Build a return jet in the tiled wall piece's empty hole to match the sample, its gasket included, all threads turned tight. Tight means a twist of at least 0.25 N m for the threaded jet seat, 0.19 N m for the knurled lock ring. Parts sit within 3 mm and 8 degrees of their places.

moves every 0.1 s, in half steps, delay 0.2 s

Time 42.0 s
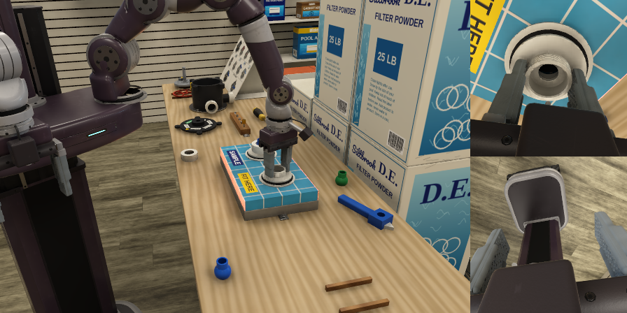C526 R416582377500600500429500430094e381469399 L526625476500600500589500546047e492507477

L498496501498614501500
L498496501498616501500
L498496501498616501500
L498496501498614501500
L498496501500614500500
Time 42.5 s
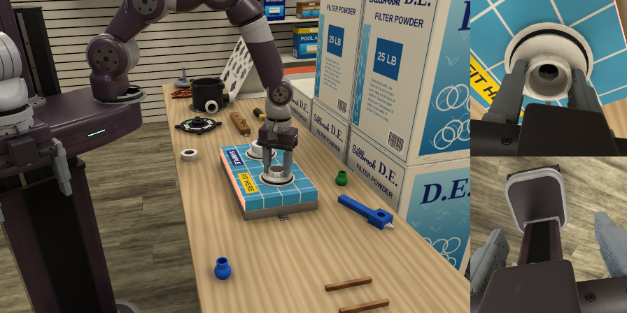C526 R416582377500600500429500430094e381469399 L526625476500600500584500446047e492507477

L498496501500614500500
L500496500499614498500
L500496500497614499500
L500496500497614499500
L500496500498614501500
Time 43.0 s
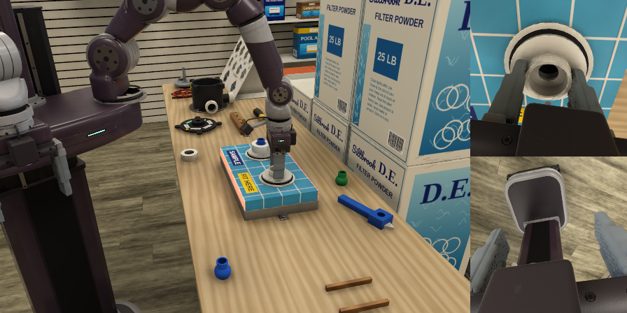C526 R416582377500600500429500430094e381469399 L526625476500600501495501400047e492507477

L500496500498614501500
L500496500498614501500
L499496498496614502500
L499496498496614502500
L499496498498614501500
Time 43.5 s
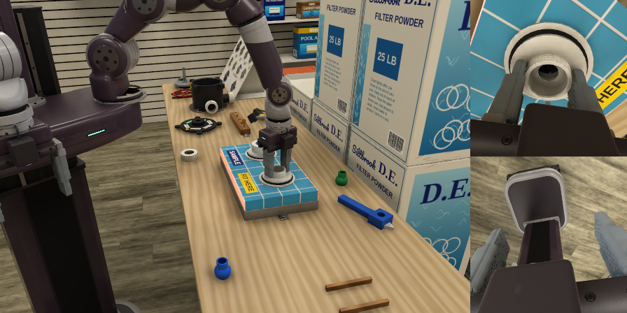C526 R416582377500600500429500430094e381469399 L526625476501600501411501454047e491507477

L497496499498614501500
L497496499498614501500
L497496499499614503500
L497496499500614500500
L497496499500614500500
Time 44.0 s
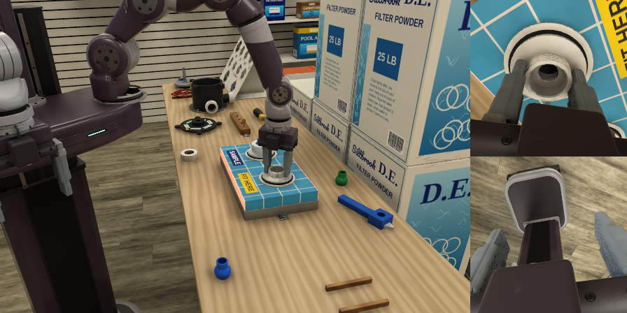C526 R416582377500600500429500430094e381469399 L526625476501600500416501554047e491507477

L497496499500608500500
L497496499500568500500
L497496499500526500500
hold
hold
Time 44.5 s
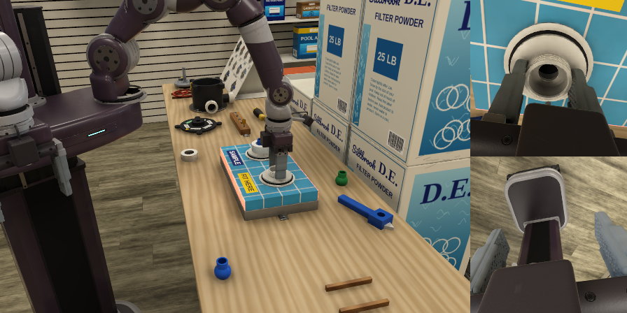C526 R416582377500600500429500430094e381469399 L527625476501600500482500598047e491507477

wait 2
L497496499500500500514
hold
L496496500
hold
L496498502500476500500
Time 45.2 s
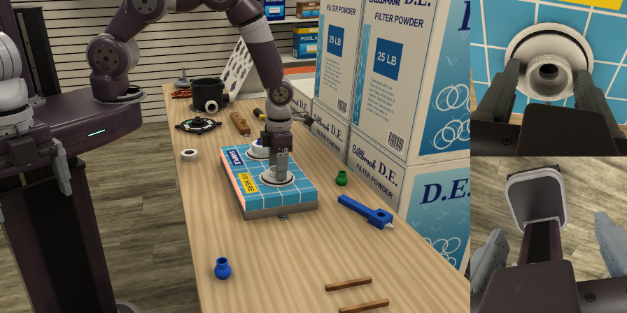C526 R416582377500600500429500430094e381469399 L527625476501600500483500599061e491507477

L498498501500434500500
L497498499500404500500
L497496499500394500500
L496496500500392500500
L496498500503392501500
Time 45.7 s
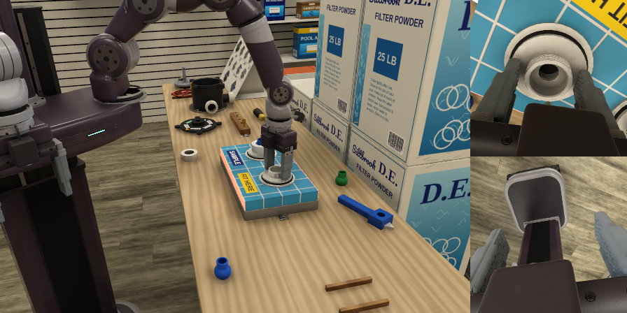C526 R416582377500600500429500430094e381469399 L526625476500600500438500578061e491507477

L497498499503392501500
L498498501500392500500
L498498501500392500500
L496498500500392500500
L497496499502392499500
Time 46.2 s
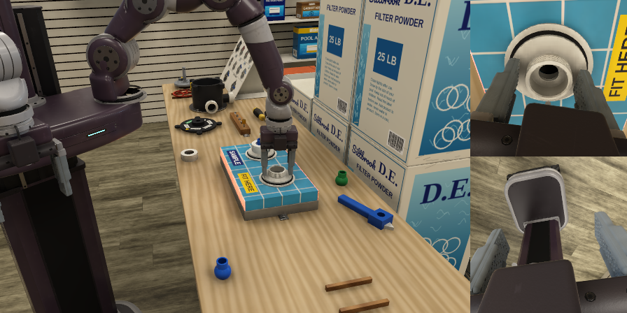C526 R416582377500600500429500430094e381469399 L526625476500600500400500491061e491507477

L497496499502392499500
L497498499500392500500
L496498500500392500500
L496498502500416500500
L498498501500458500500
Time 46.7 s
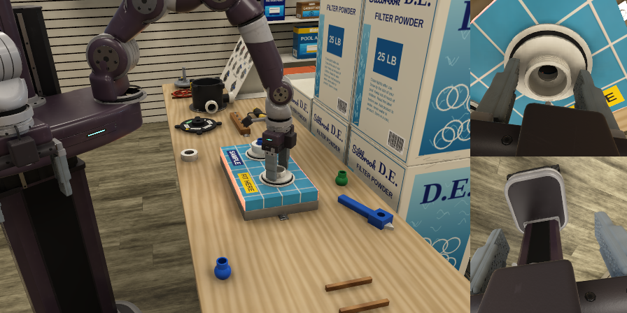C526 R416582377500600500429500430094e381469399 L526625476500600500453500412061e491507477

hold
hold
L497496499500500500460
L496496500500500500460
L496498500500500500460
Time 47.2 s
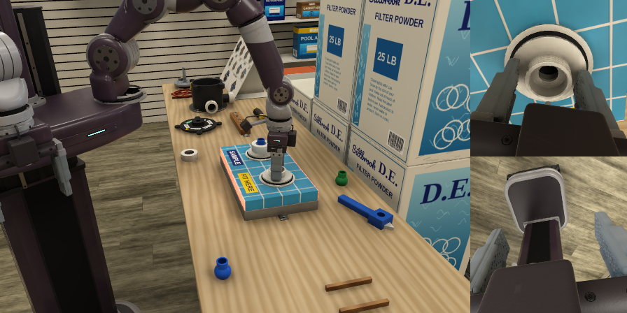C526 R416582377500600500429500430094e381469399 L527625476500600500480500402061e491507477

L496498500500500500490
L496498500500524500490
L496498500500566500490
L496498500500596500500
L496498500500606500500
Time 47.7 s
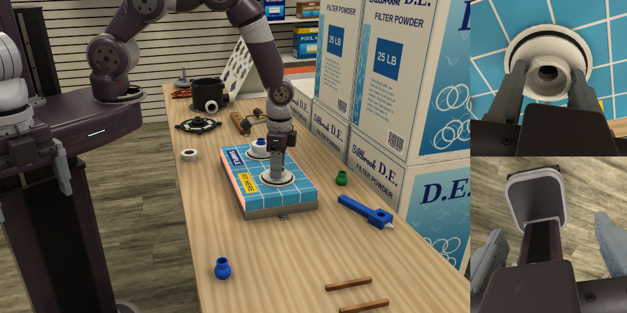C526 R416582377500600500429500430094e381469399 L527625476500600500468500405046e491507477

L496498502498606501500
L496498502498606501500
L496498502498608501500
L496498502498608501500
L498498501498606501500
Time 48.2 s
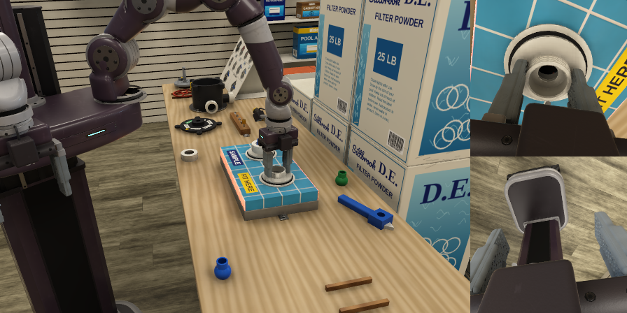C526 R416582377500600500429500430094e381469399 L526625476500600500404501472046e491507477

L498498501500606500500
L498498501500598500500
L498498501500584500500
L498498501500570500500
L498498501500554500500
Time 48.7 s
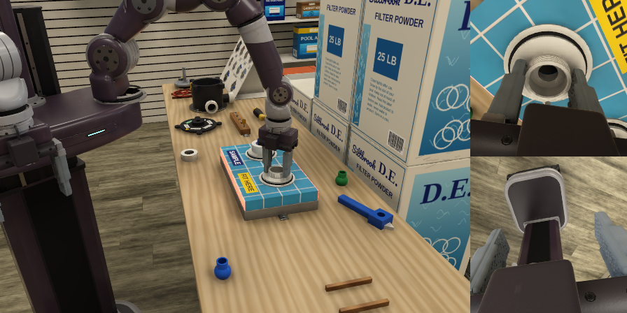C526 R416582377500600500429500430094e381469399 L526625476500600500419500559048e491507477

L498498501500536500500
L498498501500522500500
hold
hold
L497498499500506500514
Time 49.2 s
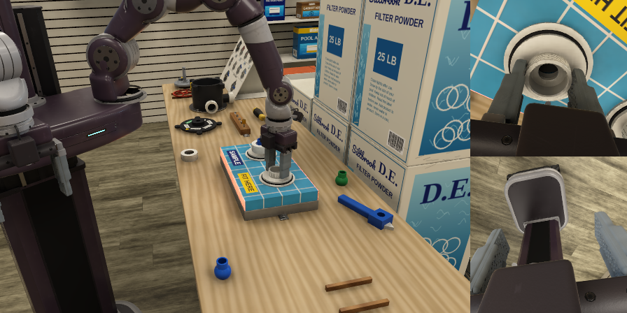C526 R416582377500600500429500430094e381469399 L527625476500600500442500581047e491507477

hold
hold
hold
L496492500500498500500
L496470500500484500500
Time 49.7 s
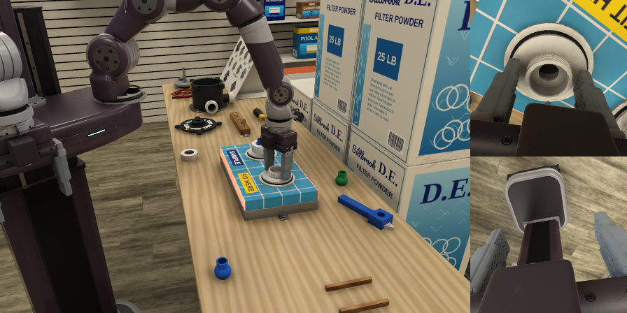C526 R416582377500600500429500430094e381469399 L527625476500600500444500583061e491508477

L495450496500470500500
L484452470500464500500
L469468442500462500500
L459486418500462500500
L453498403500462500485
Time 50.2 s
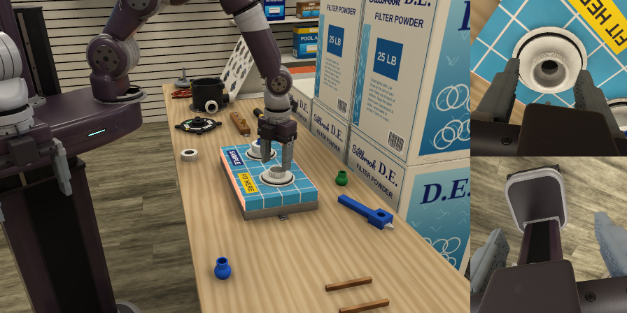C526 R416582377500600500429500430094e381469399 L524617472500600500428501569061e488501476

L453506398500462500500
L450510397501462502500
L449514400500462500500
L449516400498462501500
L449518400498462501500
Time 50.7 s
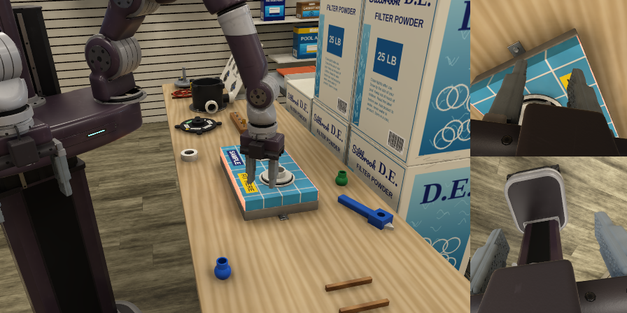C526 R416582377500600500429500430094e381469399 L513618446500600501408500540046e482499460

L450520397498462501500
L452522396497462499500
L451522399497462499500
L453522403497462499500
L455522406497462499500
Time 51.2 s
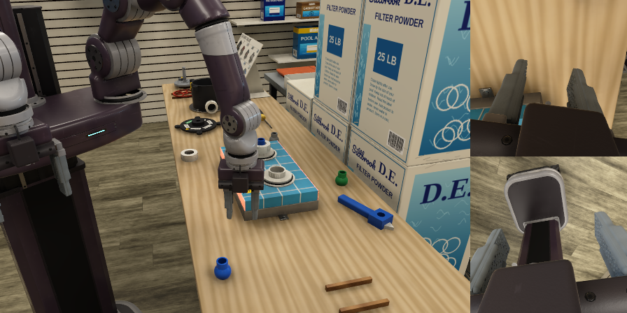C526 R416582377500600500429500430094e381469399 L500624420500600501400500506046e476503442

L461522423498462501500
L473516444498464501500
L486508469498478501500
L494502489
hold
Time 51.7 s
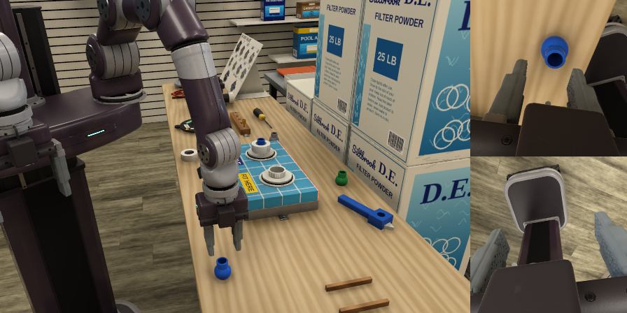C526 R416582376500600500429500430094e381469399 L490629401500600501404500473046e469511428

hold
hold
hold
L497512499
L496526497
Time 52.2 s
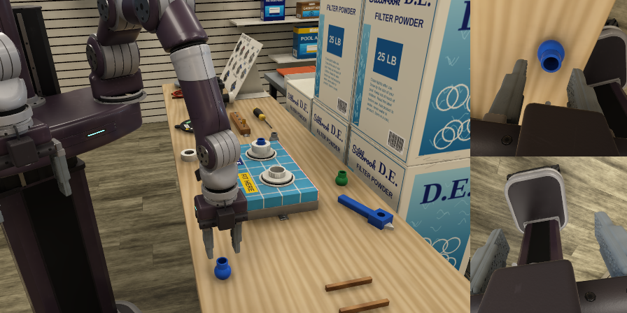C526 R416582377500600500429500430094e381469399 L490629400500600500404500473046e468511427

L496532497
L498528496
L497524499
L498518501
L498508501
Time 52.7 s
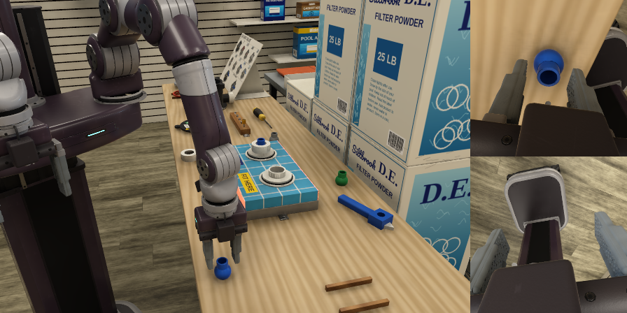C526 R416582376500600500429500430094e381469399 L490636399500600500404500473046e469516425

hold
hold
L499498503499498498460
L499498503499498498460
L498498501500500500463
hold
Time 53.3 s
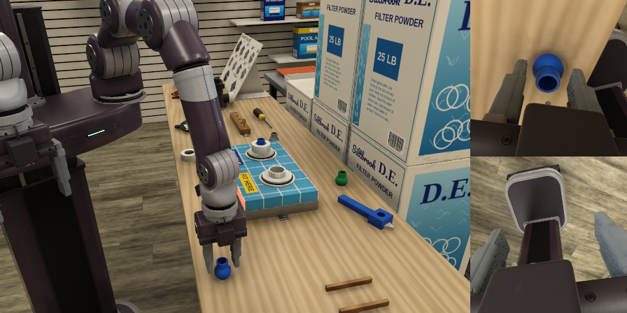C526 R416582376500600500429500430094e381469399 L490638399500600500404500472037e469519424

hold
hold
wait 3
L500470504500484500500
L504440512500468500500
L516424535500462500500
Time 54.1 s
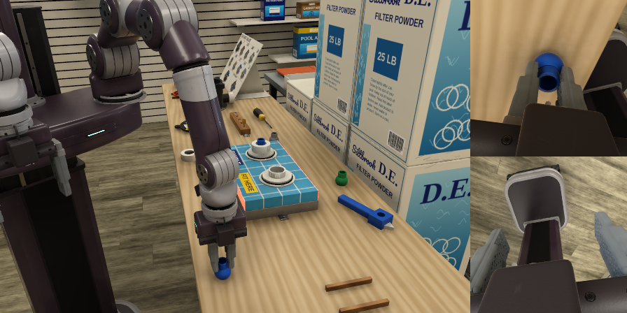C526 R416582377500600500429500430094e381469399 L490638399500600500404500472023e469519424

L526426561500462500500
L537438582500462500500
L543450593503460501500
L545462598503460501500
L546468600502462499500
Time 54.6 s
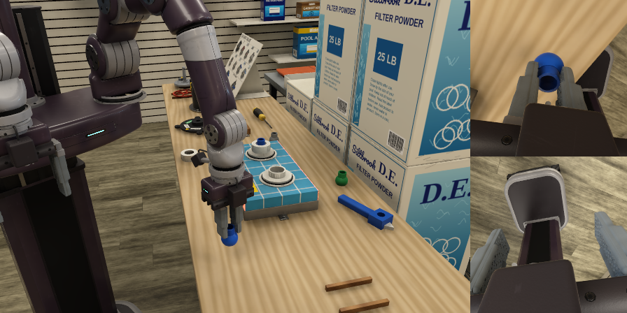C526 R416582377501600500429500430094e381469399 L495621410500600499417500444023e470503435

L545474603502462499500
L546478604502462499500
L546482604503460501500
L546486604503460501500
L546490604502460499500
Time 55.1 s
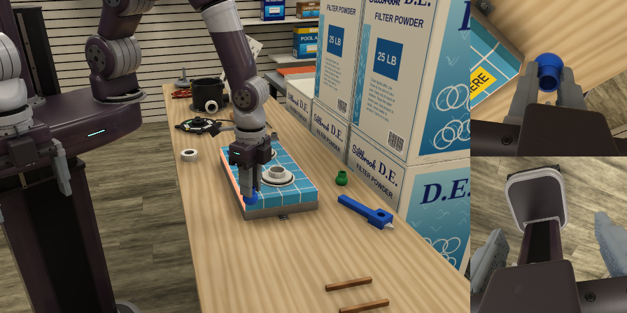C526 R416582377501600500429500430094e381469399 L507614436500600499442499419023e477496453

L546494604502462499500
L545498603502462499500
L544502596504462498500
L536504581504460498500
L526506561502464499500
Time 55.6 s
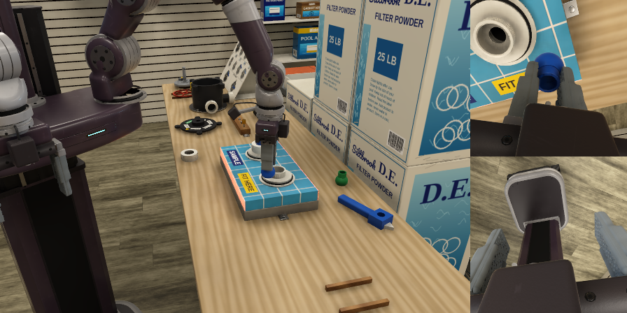C526 R416582377501600500429500430094e381469399 L520612463500600499474499404023e483496470

L513502534502476499500
L504498512
hold
hold
L498508501
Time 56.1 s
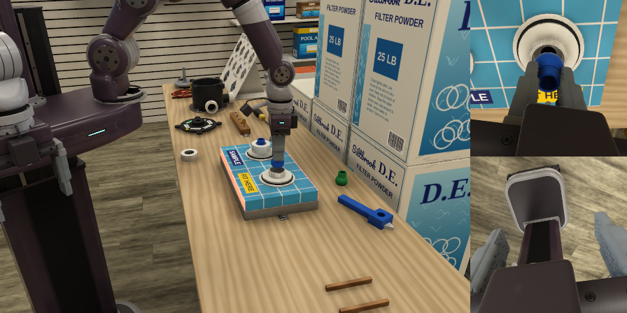C526 R416582377500600500429500430094e381469399 L527613476500600500498500400023e486499477

L501520502
L500526500
L498524501
L496520500
L498514501500500500517
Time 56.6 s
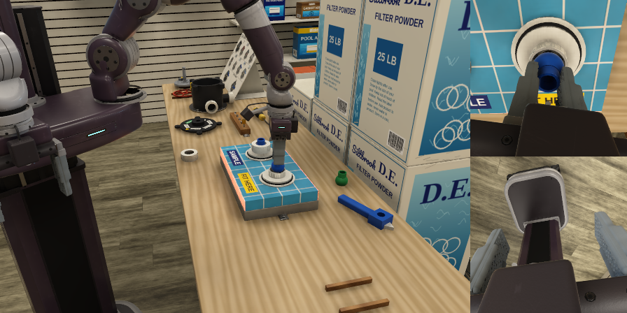C526 R416582377500600500429500430094e381469399 L527617476500600500498500400023e488501477

hold
hold
L497498499
hold
hold
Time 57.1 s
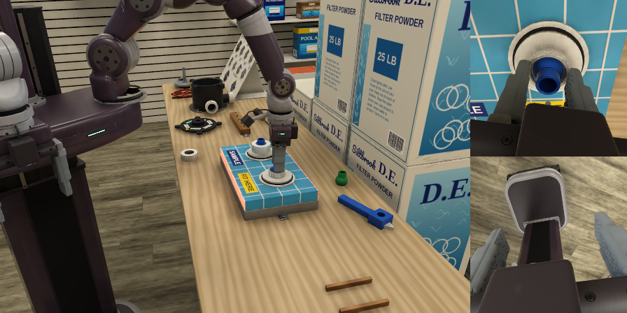C526 R416582377500600500429500430094e381469399 L527620476500600500498500400040e490504477

hold
L498468501499486498500
L495440503499470498538
L476434519500462500500
L454448538501462502500
L437468556500464500500
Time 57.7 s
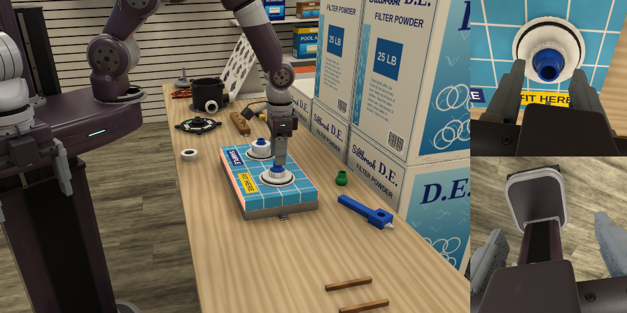C526 R416582377500600500429500430094e381469399 L526613476501600500512500401065e487500478

L426486566500464500500
L420500572501462502500
L419508573501462502500
L419512573501462502500
L420516572501464502500
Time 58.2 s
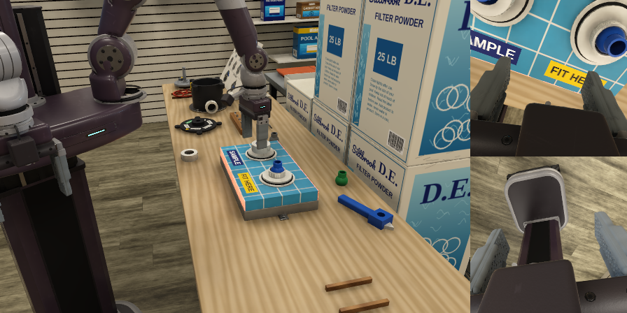C526 R416582377500600500429500430094e381469399 L509608492501600500545499410078e477490486

Re498500501 L420520572501464502500e483500557
L419522570501462502500
L419526570503462501500
L422528571503464501500
L423530568501464502500
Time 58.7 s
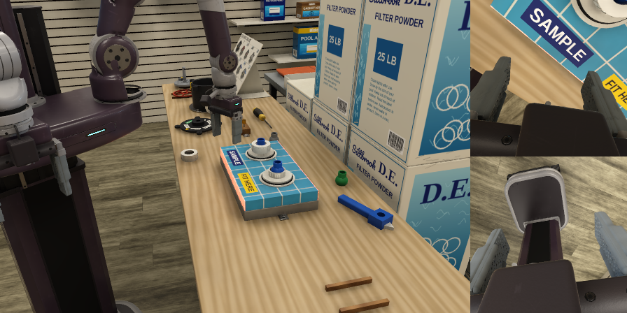C526 R416582377500600500429500430094e381469399 L489613511500600499572499430078e471489501

L423532568501462502500
L425538567503462501500
L426542566502462499500
L431546562500464500500
L438548558500464500500
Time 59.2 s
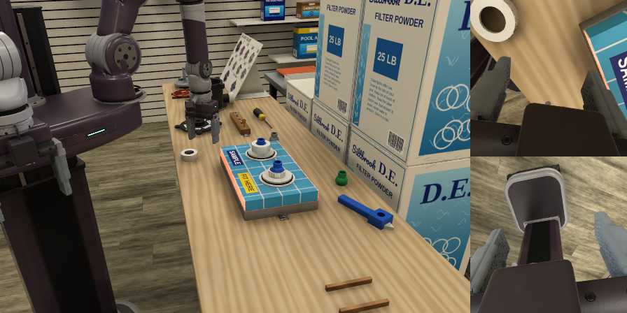C526 R416582377500600500429500430094e381469399 L470623529500600500591500458078e463495519

L450546542502462499500
L464538526502464499500
L479522511503478501500
hold
hold
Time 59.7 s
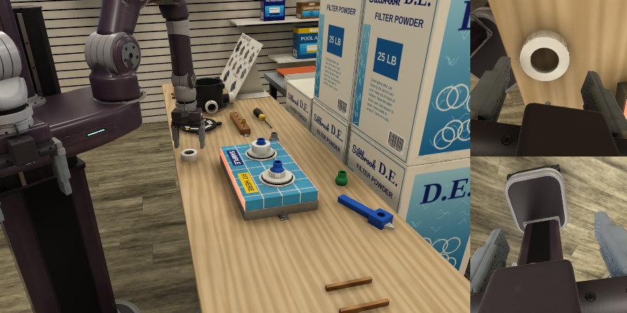C526 R416582377501600500429500430094e381469399 L458634541500600499599499489078e452507531

L499500498
L499500498500500500500
hold
hold
L497512499
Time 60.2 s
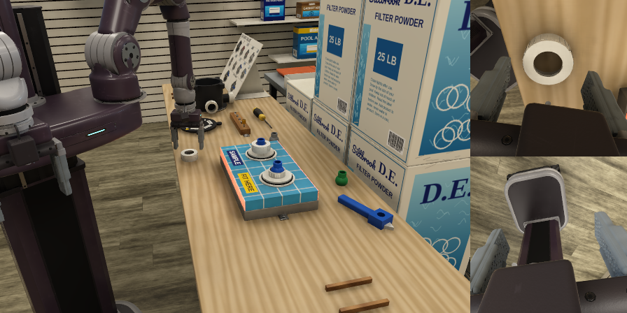C526 R416582377500600500429500430094e381469399 L457634542500600500600500490078e453508534

L496524502
L497530504
L498530501
L499524498
L499516498
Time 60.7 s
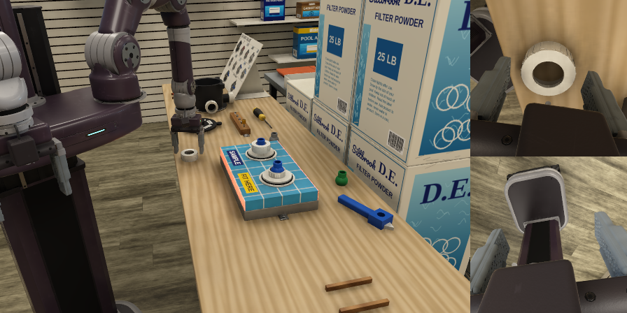C526 R416582377500600500429500430094e381469399 L457639542500600500600500490078e453512534

L500508500
hold
L499498498
L499498498500500500460
L499498498500500500460
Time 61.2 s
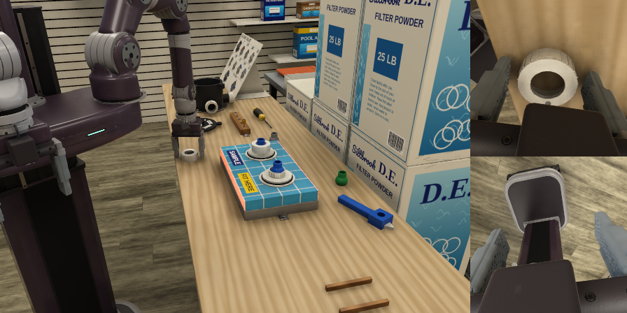C526 R416582377500600500429500430094e381469399 L457643542500600500600500490078e453516534

L499498498500500500460
L499498498502500499460
L497498499502500499490
L497498499500500500490
L499498498500500500490
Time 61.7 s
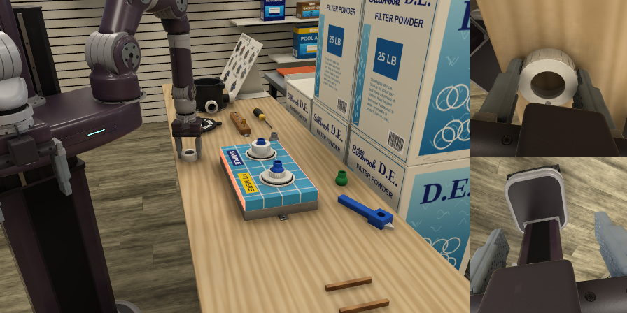C526 R416582377500600499429500430094e381469399 L457643542500600500600500490057e453516534

hold
hold
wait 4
Le491502482
Le483504473
Re502500499 Le479508461
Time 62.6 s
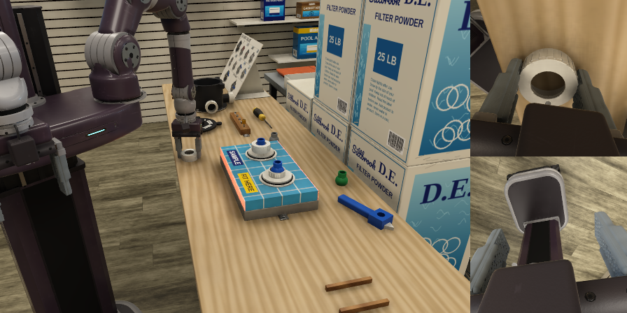C526 R416582377500600500429500430094e381469399 L457643542500600500600500490057e453516534

L500484496500492500500e478494450
L504456491500476500500e486470456
L520434478500466500500
L538426461498464501500
L555430446498462501500
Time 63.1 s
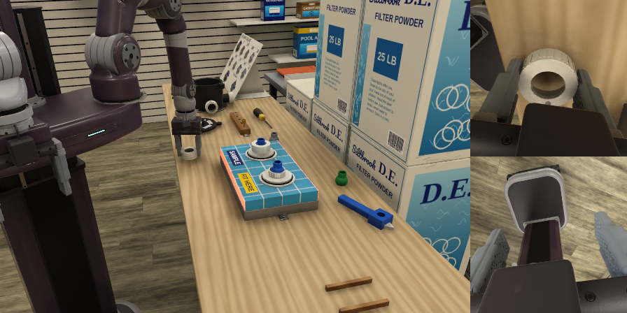C526 R416582377500600499429500430094e381469399 L458639542501600500600499498057e449514526

L566438433498462501500
L572446428498462501500
L574454427499462498500
L576460426499462498500
L577466423497462499500
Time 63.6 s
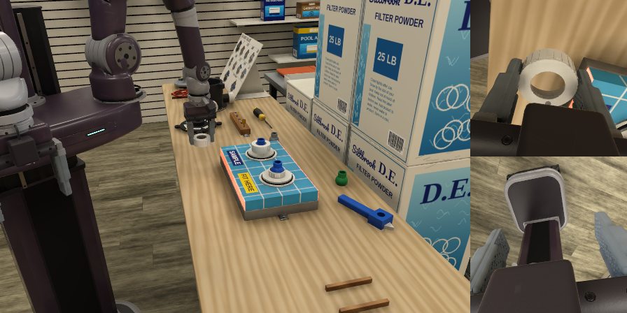C526 R416582377500600499429500430094e381469399 L472622528499600501595500532057e456499511

L579470422497462499500
L580474421499462498500
L580478421499464498500
L580480421497464499500
L582484420496462497500
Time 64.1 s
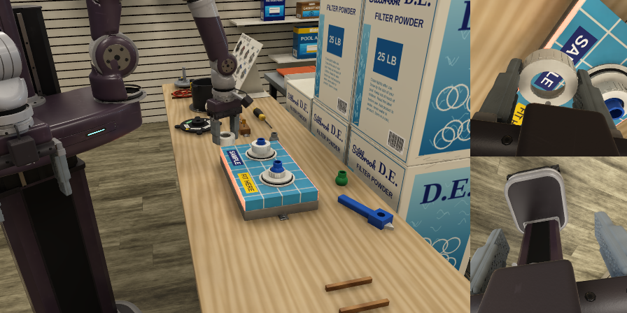C526 R416582377500600499429500430094e381469399 L493614508499600501578499562057e464494495

L582490420498462496500
L580496421499462498500
L579500422499462498500
L567504430499462498500
L553508447499462498500
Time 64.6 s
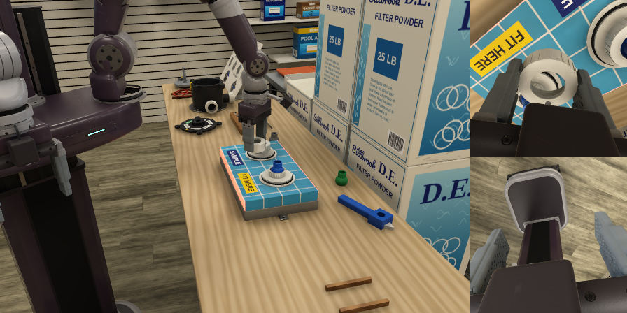C526 R416582377500600499429500430094e381469399 L514611487500600501553499585057e474497484

L534506466499470498500
L514502484
L502498495499496498500
hold
hold
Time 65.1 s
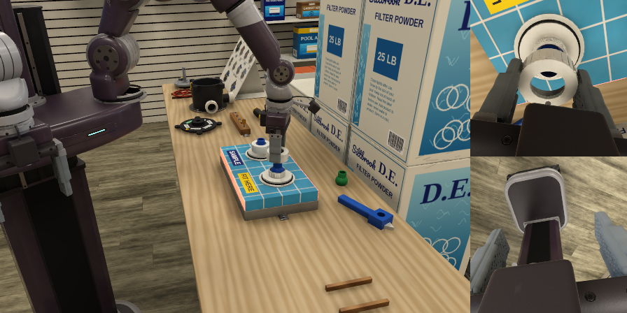C526 R416582377500600500429500430094e381469399 L526612475500600501528499596057e481502477

L498510501
L496520502
L496528502
L499528503499500498500
L497528504
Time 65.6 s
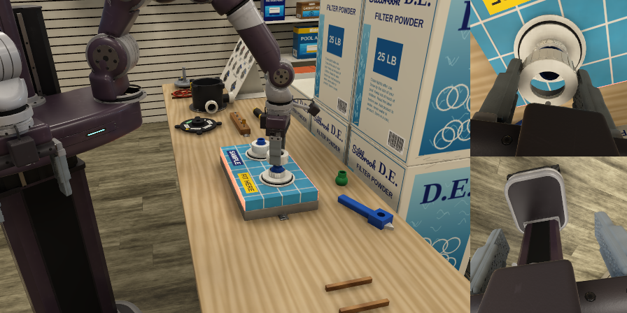C526 R416582377500600500429500430094e381469399 L526615475500600500528500596057e482503477

L496524502
L497520499
L497514499500508500500
L497508499500546500500
L498502501500588500500
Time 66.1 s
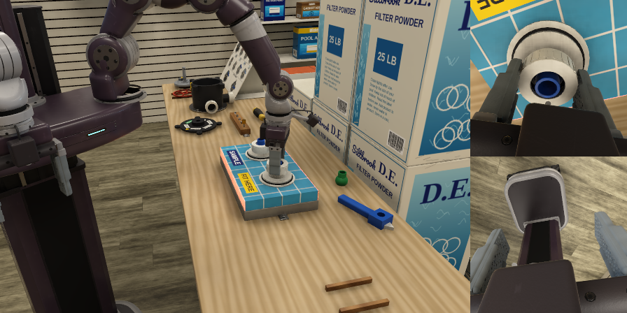C526 R416582377500600500429500430094e381469399 L526622476500600500528500596057e485509478

L498502501498610501500e497506499
L498502501498614501500
L498502501498614501500
L498502501498616501500
L498502501498616501500
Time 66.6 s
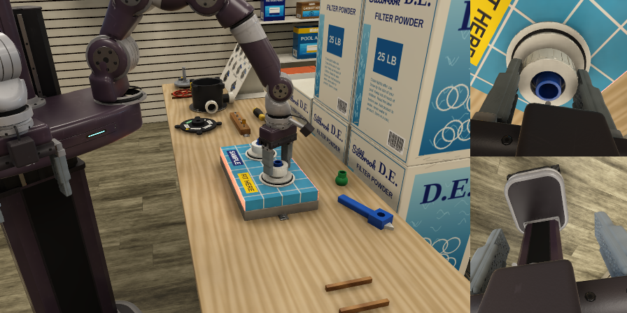C526 R416582377500600500429500430094e380469399 L526623476500600500585499553057e484510477

L498502501498616501500
L497502499498616501500
L499502498498614501500
L497502499498614501500
L497500499498614501500
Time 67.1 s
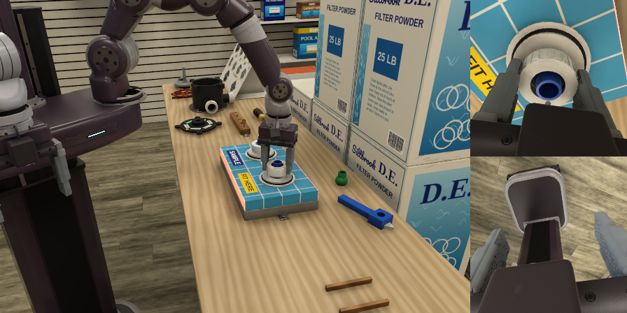C526 R416582377500600500429500430094e380469399 L526623476501600500588499453057e485509478

L497500499499616503500
L497500499499616503500
L497500499498616501500
L497500499498614501500
L497500499498614501500
